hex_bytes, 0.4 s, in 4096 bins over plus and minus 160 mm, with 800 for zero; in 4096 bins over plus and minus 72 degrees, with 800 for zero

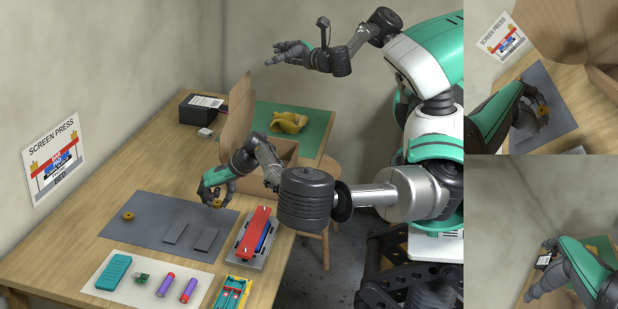R 127 467 1348, -92 30 27, 27 -4 96, 96, tips 15 -12 123, 21 106 124, 4 106 125, -13 107 122, -28 104 102. L -20 775 1067, -1 100 0, 95 1 -30, 19, tips 15 -30 123, 24 -64 125, 5 -64 125, -10 -40 61, -21 -39 55. Base. Camera 826, 1 51 86, 100 -2 0

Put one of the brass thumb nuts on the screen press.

8008008008008008000008008008008008008008008008008008008008008008004DAA4F71B7F47FD610F4F80C7D57F380380F80180580F7F98027FC7E17F67F87DC800800800
